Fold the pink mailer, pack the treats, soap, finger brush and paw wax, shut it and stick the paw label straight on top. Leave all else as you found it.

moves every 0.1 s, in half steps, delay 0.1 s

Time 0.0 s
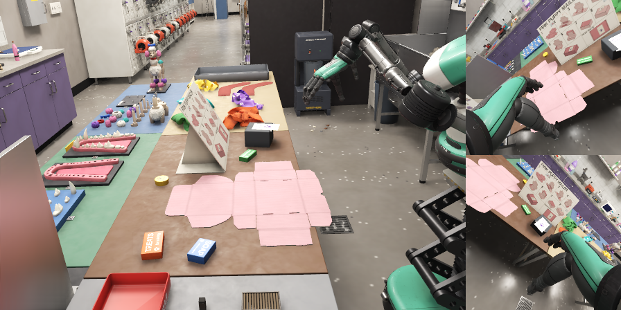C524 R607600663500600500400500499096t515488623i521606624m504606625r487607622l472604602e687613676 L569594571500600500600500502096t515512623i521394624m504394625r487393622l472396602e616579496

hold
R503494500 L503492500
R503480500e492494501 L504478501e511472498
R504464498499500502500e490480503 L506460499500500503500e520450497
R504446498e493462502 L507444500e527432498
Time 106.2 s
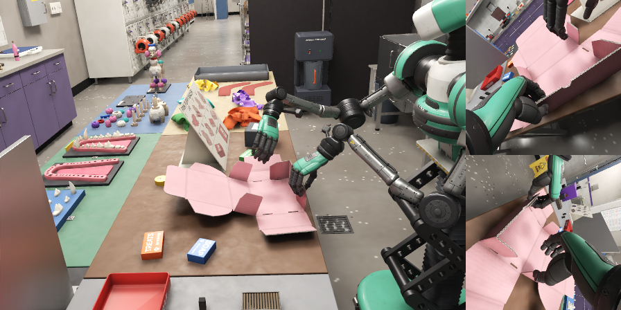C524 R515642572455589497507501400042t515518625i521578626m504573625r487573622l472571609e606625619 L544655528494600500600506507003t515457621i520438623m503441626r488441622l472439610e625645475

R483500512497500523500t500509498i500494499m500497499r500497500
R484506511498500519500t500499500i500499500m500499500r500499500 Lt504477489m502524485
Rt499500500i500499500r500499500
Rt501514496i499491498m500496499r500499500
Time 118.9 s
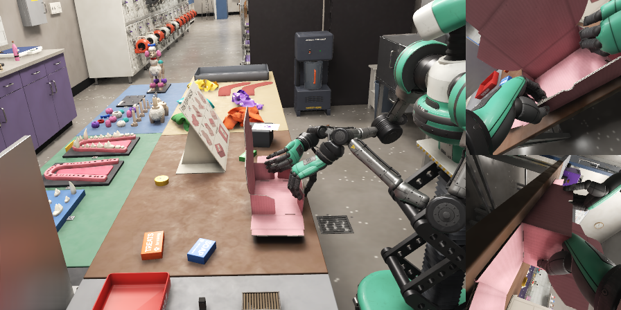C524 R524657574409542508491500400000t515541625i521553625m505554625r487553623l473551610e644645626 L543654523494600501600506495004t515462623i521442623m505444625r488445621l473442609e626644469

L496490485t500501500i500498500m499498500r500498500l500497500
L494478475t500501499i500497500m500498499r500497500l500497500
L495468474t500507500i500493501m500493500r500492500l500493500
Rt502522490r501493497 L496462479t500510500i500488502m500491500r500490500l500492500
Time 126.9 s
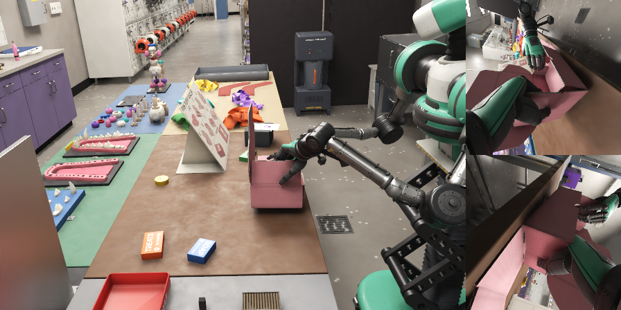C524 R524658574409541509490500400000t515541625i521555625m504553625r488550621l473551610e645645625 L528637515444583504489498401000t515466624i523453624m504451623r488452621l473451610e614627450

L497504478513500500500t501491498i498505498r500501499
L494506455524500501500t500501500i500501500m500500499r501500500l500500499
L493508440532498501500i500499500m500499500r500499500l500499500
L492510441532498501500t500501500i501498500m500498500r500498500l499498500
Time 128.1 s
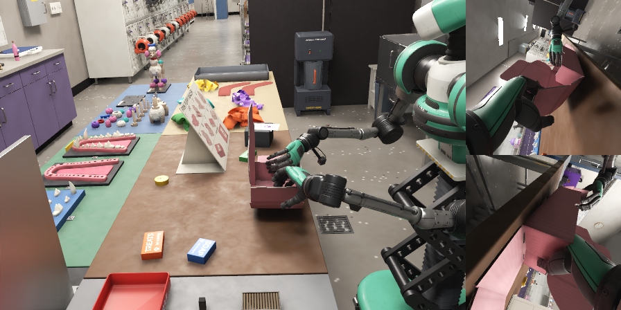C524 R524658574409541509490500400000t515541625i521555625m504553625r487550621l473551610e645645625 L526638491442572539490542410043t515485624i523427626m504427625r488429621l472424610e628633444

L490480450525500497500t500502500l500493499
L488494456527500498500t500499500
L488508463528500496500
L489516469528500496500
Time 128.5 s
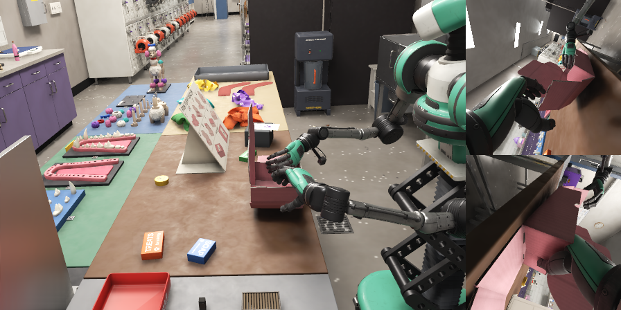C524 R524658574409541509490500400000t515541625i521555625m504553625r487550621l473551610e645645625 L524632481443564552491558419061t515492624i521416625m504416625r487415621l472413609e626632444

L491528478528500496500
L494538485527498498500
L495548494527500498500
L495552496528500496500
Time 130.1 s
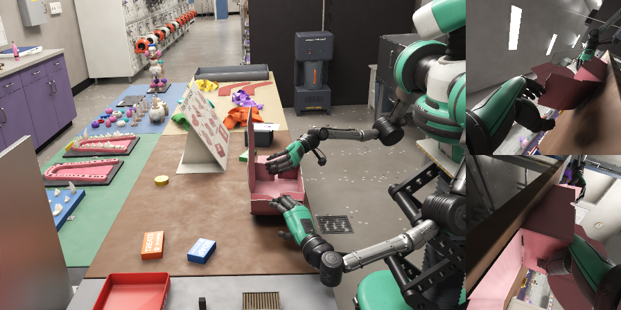C524 R524658572409541509490500400000t515541625i522554625m504553625r488552622l473551610e645646623 L523648477446541573494585448060t515491624i521416625m504416625r487415621l472413609e620635455

hold
R499512502500498507500 L499506524
R499512502500498510500 L501510548501500498500
R499514502500498513500 L503514565502502497500
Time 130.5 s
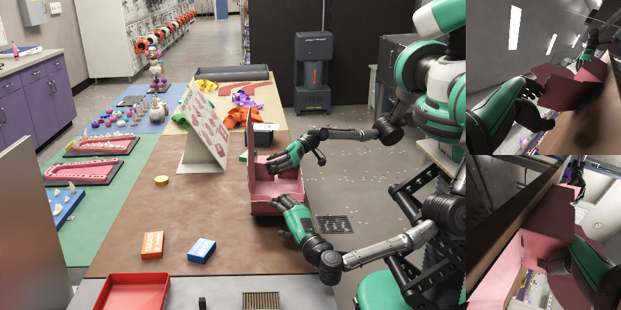C524 R524658572409540509490500400000t515541625i522554625m504554625r488552622l473551610e645646623 L523649480446542573494585448060t515491624i521416625m504416625r487415621l472413609e621636455

R500516500502498514500t501521491r500496498 L502512564504502498500
Rt503523490i498489496m500494497 L500514563504502498500
L500512563501502498500e509514522
L499506564497502498500e511512516
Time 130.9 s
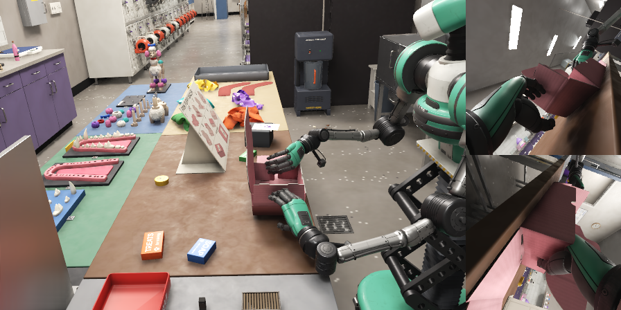C524 R524657572408537509490500400000t515541625i522554625m504554625r487552622l473551610e645646623 L523651491447541575495586450060t515491624i521416625m504416625r487415621l472413609e623640461

L499496564493502500500
L496488565487504500500
L494484564484502501500
L492484560476502502500
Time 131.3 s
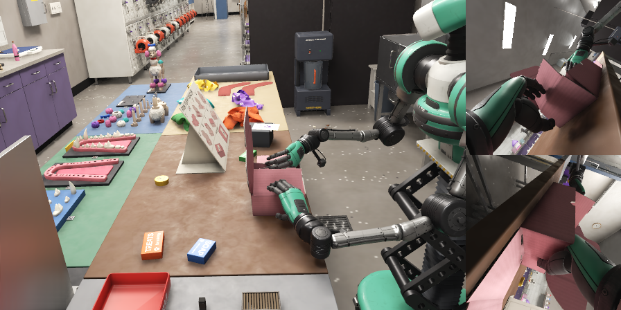C524 R524657572408538509490500400000t515542625i521554625m504554626r487551621l473551610e645646623 L523650505449545573494583445060t515491624i521416625m504416625r487415621l472413609e625642464

L493488555469500501500i500499500
L492490547462500504500
L491494541462500504500i500499500
L491500531462500504500
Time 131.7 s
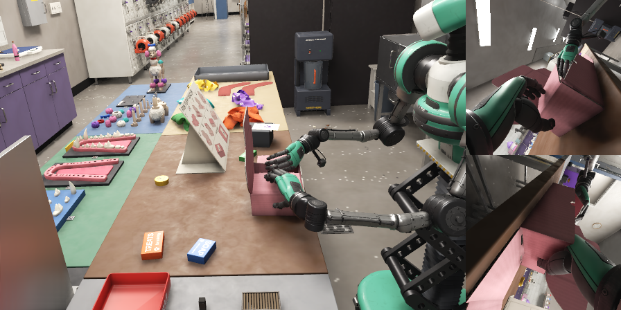C524 R524658572408538509490500401000t515542625i521554626m504554626r487551621l473551610e645646623 L522648514449557564493571430060t515491624i521416625m504416625r487415621l472413609e624641463

L492506527462500504500
L493510520462500507500
L492510517465498506500i501500500
L493508510476498505500
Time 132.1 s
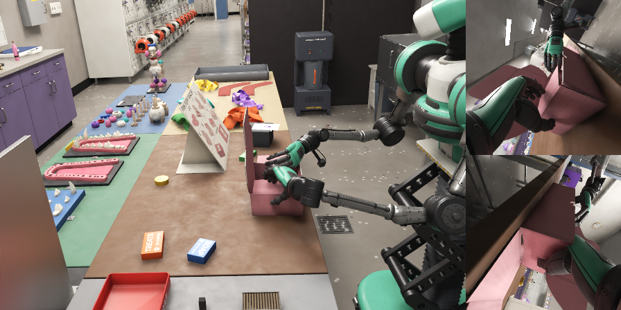C524 R524658572408538510490500401000t515542625i521554626m504554626r487551621l473551610e645646623 L521649519446571545491548413061t515491624i520415625m504416625r487415621l472413609e622639460

L496504505i501501500
hold
hold
hold
Li500502500
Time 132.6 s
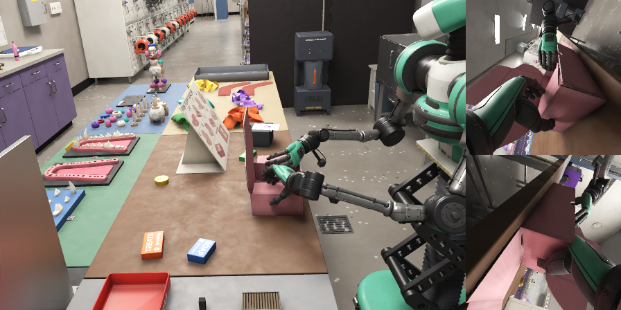C524 R524658572408538510490500401000t515542625i521554626m504554626r487551621l473551610e645646623 L520650519444573539491541409061t515491624i521415625m504416625r487415621l472413609e621638459

R502518501501496508500 L503504500496504492500t500495500i500506500m500506500r500506500l500505500
R502516501500496503500 L511506496493508480500t500489500i500512500m500511500r500511500l500511500
R500514500500496500500 L515508494485510474500t501500500i500512500m500512500r500512500l500511500
R500514500500498500500 L514512495478510473500t501497500i500501500m500499500r500503500l500503500
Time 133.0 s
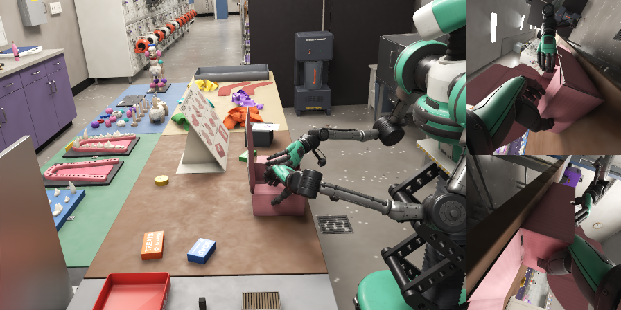C524 R524658572408539509490500400000t515542625i521554625m504554626r487551621l473551610e645646623 L522650519450577539491540409055t514489625i521417625m504421625r487420621l472419610e619637458

R500512500500498497500 L511516498471510475500t502495500i501502500m500496500
R500510500499498494500 L508522499467508480500i501501500
R499510502499498494500 L502528497464504488500
L498536496462502497500
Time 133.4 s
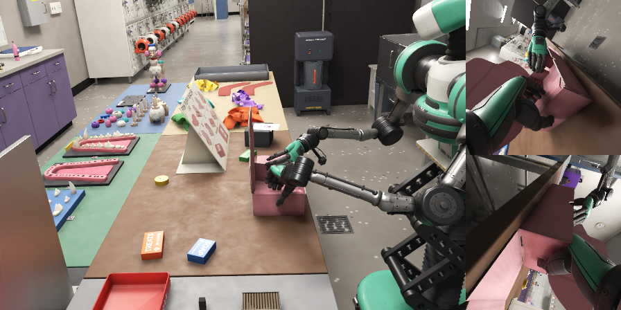C524 R524658572410543508491500400000t515541625i521554626m504554625r487552621l473551610e644646623 L525653518466591525491523403049t515484625i520418625m504421625r487424621l472422610e613631457

L488534496464502505500t500494499i501507499m500505499r500504500l500504500
L479538494468500509500r500505500l500505500
R497508500500500497500 L479532494477500507500t500495499r500505500
L488518496t500496499i500505500m500503500r500504500l500504500
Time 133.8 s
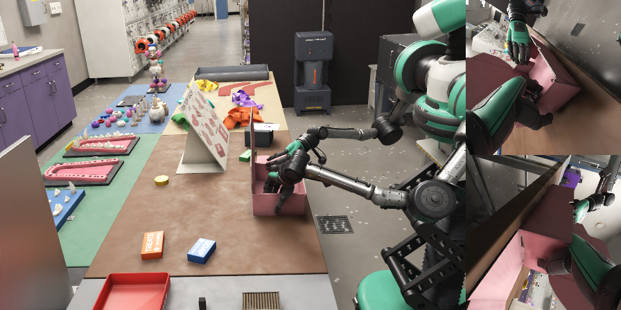C524 R524658572410543508491500400000t515541625i521554626m504554625r487552621l473551610e644645624 L522661516464593503491500400039t516478624i521423625m504425625r487427621l473426610e609628458

L496506499496500502500t500497500i500505500m500503500
Lr500502500
R498508503 Lt500498500i500504500m500503500r500502500l500502500
Lt500496500i499505500m500503500r500503500l500503500
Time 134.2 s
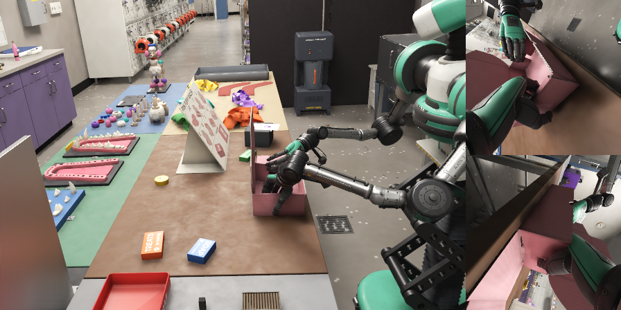C524 R524658572410544508491500400000t515541625i521554626m504554625r487552621l473551610e644646624 L521662515462593500491496401033t516475624i521426625m504428625r487431621l473429610e608628458

R498500499500500500500 Lt500495499i499506500m500504500
R498500499 Lt500494499i499507500m500504500r500503500l500503500
Lt500493499i500507499m500504500r500503500l500503500
Lt501491498i500507498m500504499
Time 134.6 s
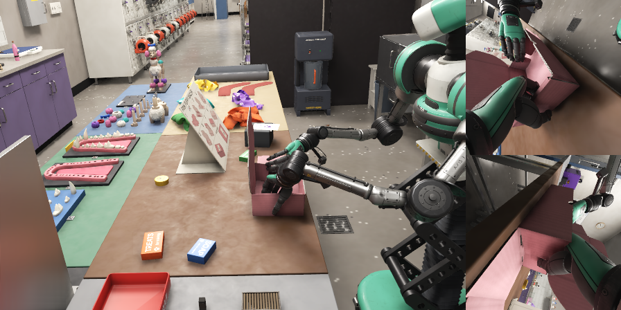C524 R524658572410543508491500400000t515542625i521554626m504554625r487552621l473551610e644646623 L521662515462593500491496401026t515472623i521430625m504432625r487434621l473432610e608628458

Lt501490497i500507498m500505499r500503500l500503500
Lt501490498i500507499
R499506502 Lt500496500i500503500m500502500
R498510503 L502500501t500499500i500502500
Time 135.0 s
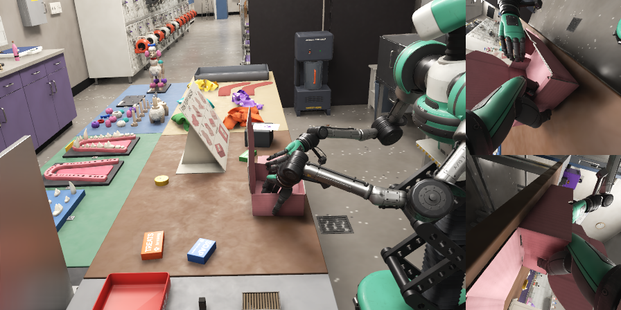C524 R524658572410543508491500400000t515542625i521554626m504554625r487552621l473551610e644646623 L521662515462593500491496401022t516470623i521432625m504434625r487437621l473435610e608628458

L502500501t500499500i500501500m500501500
R498510503500500497500 Lt500500499
R496510502 Lt500498500i500502500m500502500r500502500l500502500
Lt500499500
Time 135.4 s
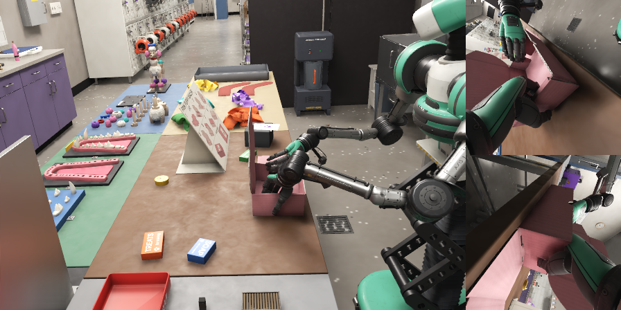C524 R524658572410543508491500400000t515542624i521554626m504554625r487552621l473551610e644645624 L521662515462593500491497401024t515472624i521432625m504434625r487437621l473435610e609628458

hold
Lt501496499
L500502497506500499500t502486496i500506498m500503499
L498502496508500499500t503476492i500512497m501506498r501503499
L498502493511500498500t503474490i499513496m501507497
L498500493511500498500t503474490i499515496m501509497r501504499l500501500
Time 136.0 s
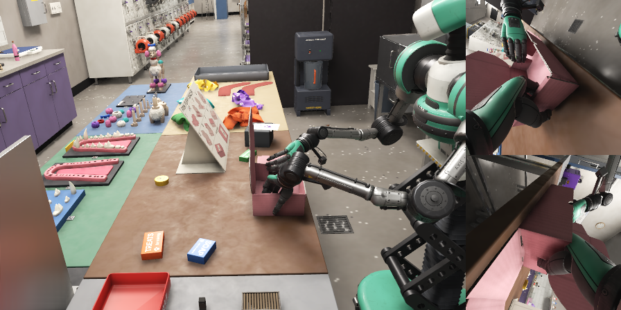C524 R524658572410544508491500400000t515542624i521554626m504554625r487552621l473551610e644645624 L522662515462593503491499400022t516471624i521433625m504435625r487438622l473437610e609628458

L496500495511500498500t503474490i499515496m500509497r500505498
L498500496511500498500i500515496m500509497l500502500
L500500497511500498500t503476490i500514496m500509497r500505498l500502500
Ri499488495m501495498 L498500496510498500500t503477490i500512496m500509497r501505499l500503500
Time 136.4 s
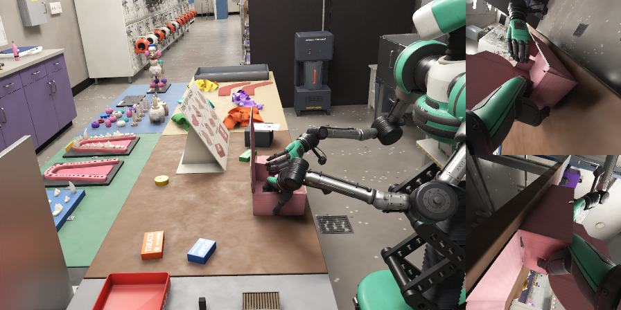C524 R524658572410544508491500400000t515542624i521555626m504554625r487552621l473551610e644645624 L521662514463592510490507401007t516462622i521440624m504440624r487440621l473438610e610629457

Lt503478490i499512495m500509497l500503499
L498500499503500500500t503476489i499513495r501506498
Lt504475488i499514495m501510496l501504499
Lt504473487i499515495m501510496r500507498l501503499
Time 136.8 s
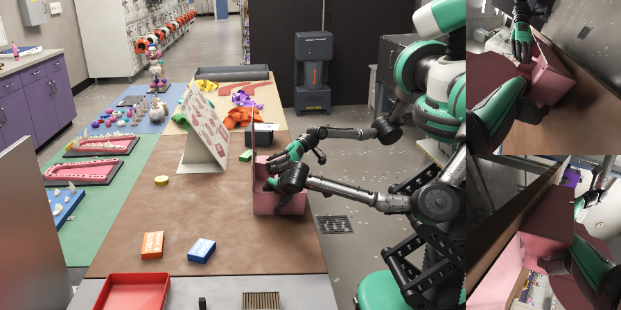C524 R524658572410544508491500400000t515542624i521555626m504554625r487552621l473551610e644645624 L521662514463592515490512401004t516460622i521442624m504441624r488441621l472439609e611630457

Lt504472486i499515494m501511496r500506498
Lt504471485i499516493m500511495
L500500500500498503500t504473486i500515493r501507497
L502504501494496515500t503478490i500512495m500509496r501506498l500502500
L505510504487494528500t503483493i499509497m500507497
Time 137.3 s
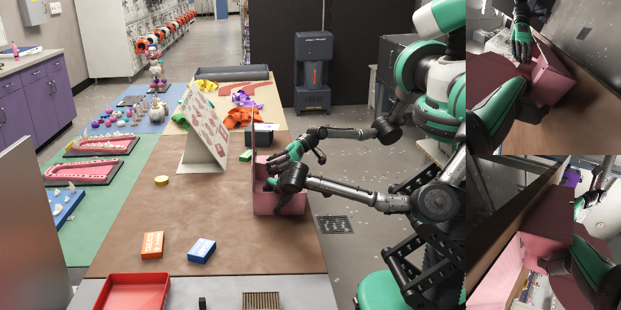C524 R524658572410544508491500400000t515542624i521555626m504554625r487552621l473551610e644645624 L521662514464592515489512401003t516460622i521442625m504442625r487441621l473440609e611630457

L508512506483494535500t502486495i499507497r500505498
L508516506484496538500t502488496i499506498m501506497
L504518505488498539500t502489496i500505498
L500516503493500535500t502489496i500503499m501504498r500503499l500501500
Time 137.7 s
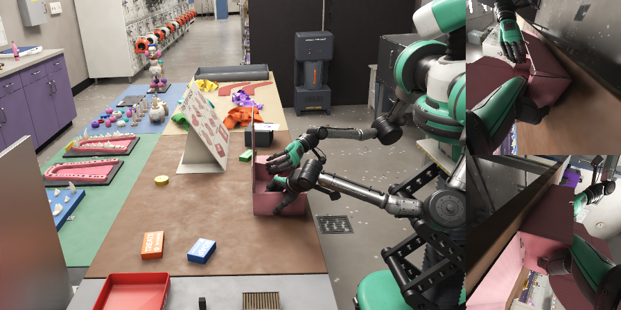C524 R524658572410544508491500400000t515542624i521555626m504554625r487552621l473551610e644645624 L522662514447584505491501400004t515461622i521442624m503442625r488442621l473441609e618633453

L499516502497500523500t502490497r500501500
Lt500490497
L500518500t498490497i500502500m500503499
Li500505498l500501500
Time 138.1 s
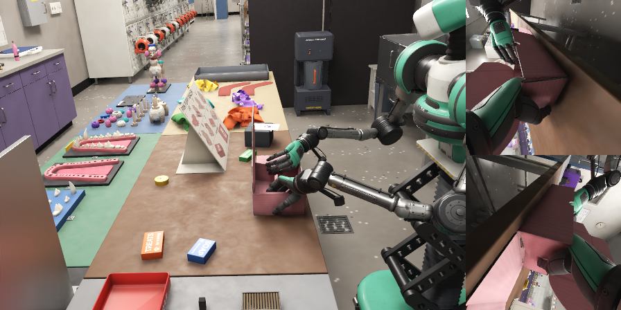C524 R524658572410544508491500400000t515542624i521555626m504554625r487552621l473551610e644645624 L521662514432573501493495400005t518463623i521442624m505443624r487443621l473442609e622635452

Rt504522490i499489495m500495498
R497504500500500493500t502511496i499495498m500498499r501498499 L500516500t500480491i499510496m500505497
R497502500500498487500t500499500i500501500m501500500r500501500 L500510500t502470485i499514494m500508496r501503499l500502499
R497500500498498486500m500501500l500501500
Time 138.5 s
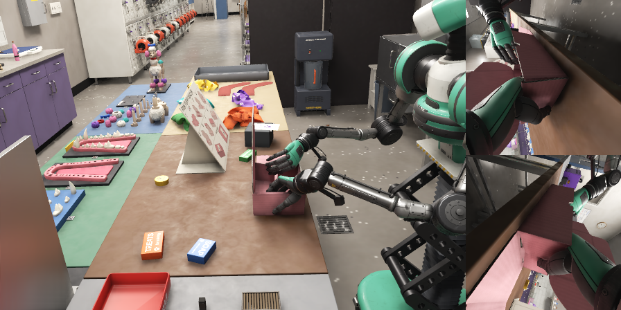C524 R524658572411545508491500400000t515541624i521555625m504554625r487552621l473551610e643645624 L521662514432574501493495400005t518463623i521443624m504443624r487443621l473443609e622635452

R497500500499500492500t500499500i500502500m500502500r500502500l500502500 Lt502470485i499515494m500509497
R500482500t500499500i500502500m500503500r500502500l500503500 L500510500
R506456499t500497500i500503500m500504500r500503500l500504500 Lm500509496
R507436500t500490499i500508500m500508500r500509500l500513500
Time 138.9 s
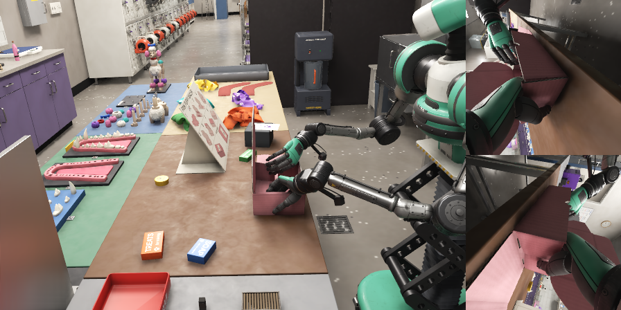C524 R524658572414550507491500400002t514539625i521557626m504556626r487554622l473553610e642645624 L521662514432574501493495400003t518462623i521443624m504443625r488443621l473444608e622635452

R507432500t501489500i500508500m500508500r501509500l500511500e487496500
R506448499t501492500i500506500r501509500l500507500e490498497
Rl500506500e494500498
Rl500504500
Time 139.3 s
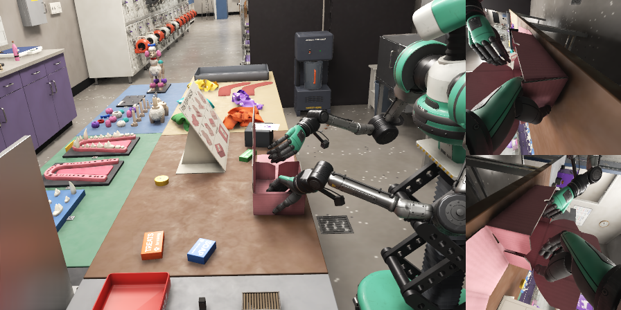C524 R526645572414550508491500400021t515529625i521565626m504565626r488565622l473564610e640644624 L521662514432573501492495400003t518462623i521443624m503444625r488444621l473444608e622635452

hold
hold
R506500532488498496500t500498500i500502500m500502500r500502500l500502500
R513498565475496493500t500492500i500507500m500508500r500508500l500508500e532484547
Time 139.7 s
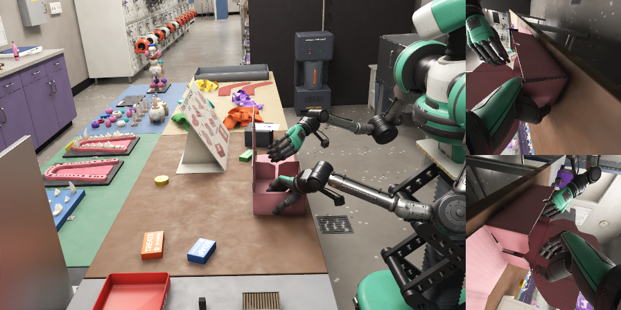C524 R526645572414550507491499400022t515528625i521566626m504565626r488566622l473568610e640644624 L521662514432573501492495400003t518462623i521443624m503444625r488444621l473444608e622635451

R517498586466494492500t500488500i500511500m500512500r500511500l500512500e543480555
R517498586464494491500e542482544
R516498585464496491500r500505500
R514500584466496492500
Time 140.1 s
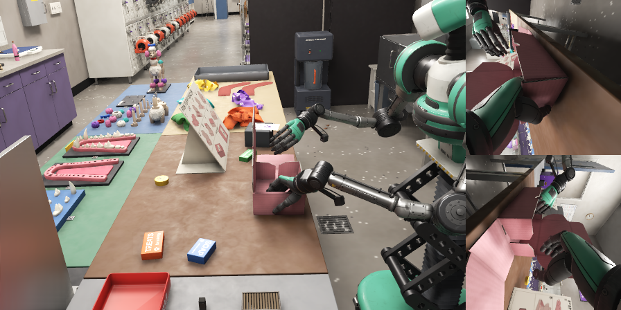C524 R530644588417555492494477403044t515517625i521576626m504577626r488577622l473580610e647641634 L521662514432573501492495400003t518462623i521443624m503444625r488444621l473444608e622635452

R515500582465496493500
R517500583465496493500
R517502583466496492500
R515510579466496492500
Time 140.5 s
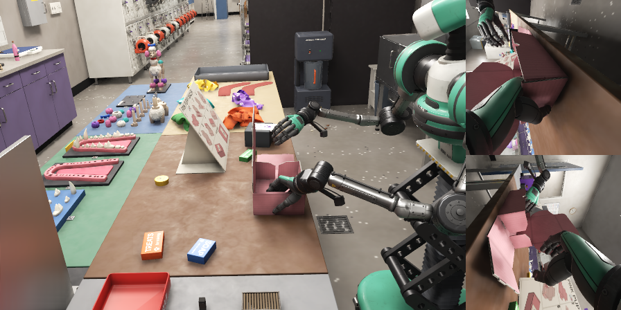C524 R534644604420555476495454411046t515516625i521577626m504578626r488578622l473580610e653640636 L521662514432573501492495400003t518462623i521443624m503444625r488444621l473444608e622635452

R513530572465496493500
R508554562465496496500
R503578545470498497500
R501588528476500499500
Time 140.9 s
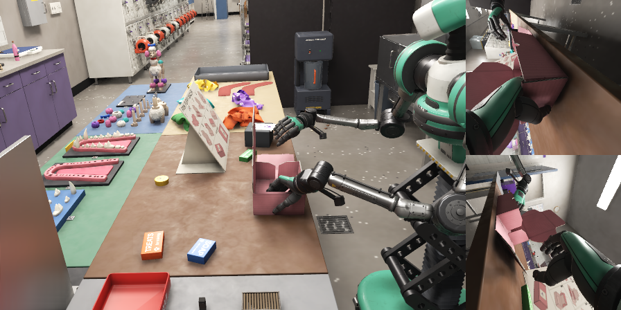C524 R537651618422550461496435425046t515516625i521577626m504578626r488578622l473580610e652642633 L521662514432573501492495400003t518462623i521443624m503444625r488444621l473444608e622635452

R500564513486500499500
hold
hold
hold
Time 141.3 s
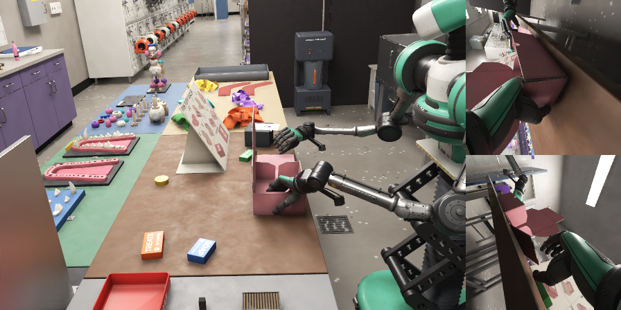C524 R538661621422546457496428431046t515516625i521577626m504578626r488578622l473580610e649644629 L521662514432574501492495400003t518462623i521443624m503444625r488444621l473444608e622635452

hold
R498502483t500507500i500494500m500494500r500495500l500497500
R498500466
R498500456t500507500i500494500m500494500r500495500
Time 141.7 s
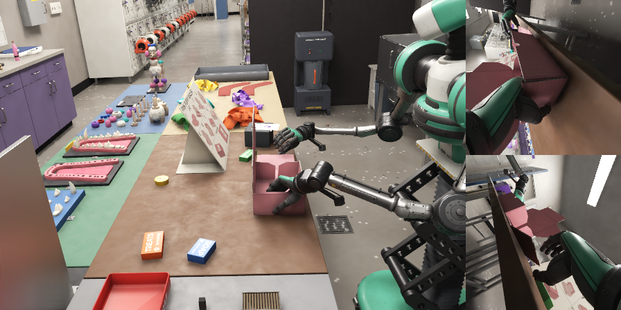C524 R537661619423547457495428431040t515519625i521574626m504575626r488575622l473579610e649644629 L521662514432573501492495400003t518462623i521443624m503444625r488444621l473444608e622635452

R498500456500502500500t500505500i500494500m500494500r500495500l500497500 Lt503470485i499515493m501510495r500502499
R498500456t500505500i500494500m500494500r500495500l500497500e512508487
R498502456t500505500i500494500m500494500r500495500l500497500e511508488
R497502458t500505500i500493500m500494500r500495500l500497500e507506488
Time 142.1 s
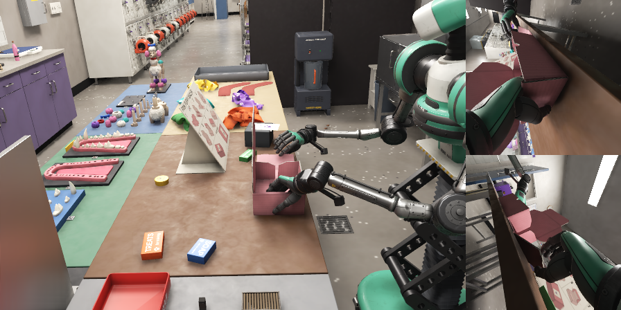C524 R537661611422547458495428431028t515525625i521568626m504568626r488570622l473576610e651646625 L521662514432573501492495400003t518462623i521443624m504444625r488444621l473444608e622635452

R496502459t500505500i500493500m500494500r500495500l500496500
R496498472t500505500i500493500m500494500r500495500
R498496486t500505500i500493500m500494500r500495500l500496500 L500510500
R498492496503500500500t500506499i500493499m500494499r500495500l500495500
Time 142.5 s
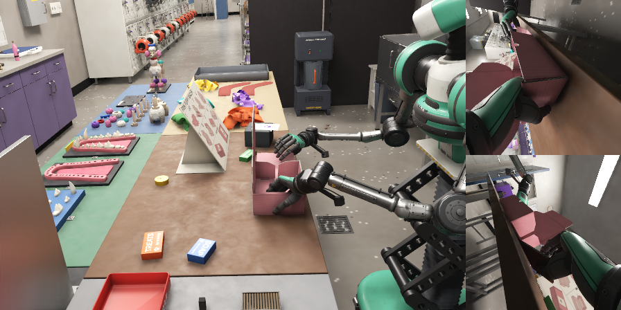C524 R537661603422547458495428430015t515531625i521560626m504561626r488564622l472571610e653647623 L521662514432573502492495400003t518462623i521443624m504444625r488444621l473444608e622635452

R498488496506500499500t500500499i500493499m500494499r500495500l500495500
R498466483515496494500m500494500r500495500l500494500
R497444468527492488500i500497500r500495500l500494500
R496432459534490485500t500504500i500499500m500501500r500493500l500492500
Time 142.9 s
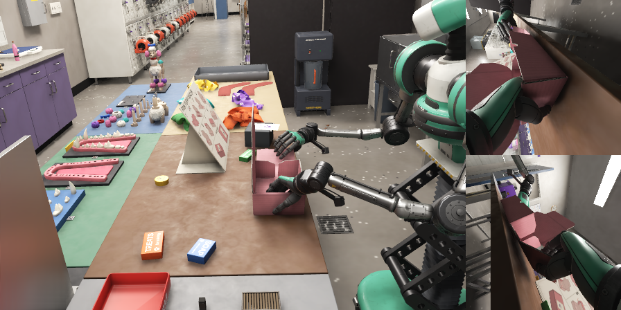C524 R536657601424552460494434426005t515532624i521551625m504553625r488557622l472565610e653646624 L521662514432573502492495400003t518462623i521443624m504444624r488444620l473444608e622635451

R495440454536490485500t501512497i499496498m500500498r500492500l500489500
R494450448536492485500t502519494i499493496m500498497l500489500
R494458445537494488500t502519493i499492496
R495466441537494488500t503518494m500497499r501496498l501496499
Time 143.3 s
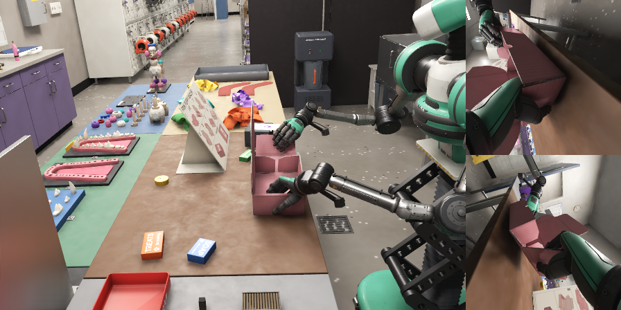C524 R535647593432566470493453412000t514535624i520549624m504552624r487550622l472554610e649639637 L521662514431572502492495400003t518462623i521443624m504445624r488445620l473444608e623635451

R494470438536494485500r501495497
R494478435536496485500l501498499
R493486437537498488500i500492497l500499500
R493492437538498489500r500497499l499500500
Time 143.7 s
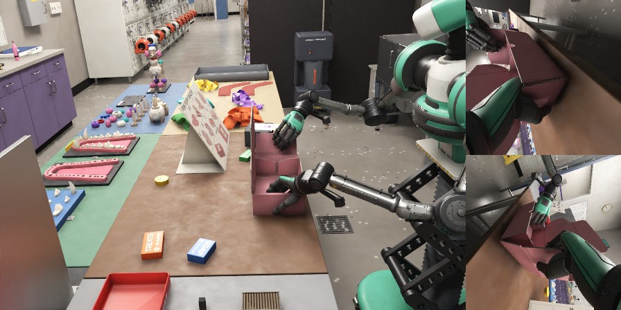C524 R534641581440579490492481402000t514536624i520549624m504550623r488550621l472551609e636632642 L521662514431572501493494400003t518462623i521444624m504445624r488445620l473444608e623635451

R494492442536498489500
R495494461523500493500l499499500
hold
Rr501496498
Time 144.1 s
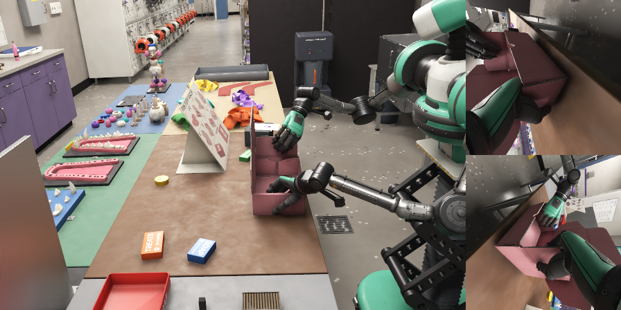C524 R533639572444583507492503400000t515536624i521549624m504550623r487550622l472551610e623628637 L521662514431572501493494400003t518462623i521444624m504444624r488445620l473444608e623635451

hold
hold
hold
R501504521486500502500t501509497i499496498r500498499
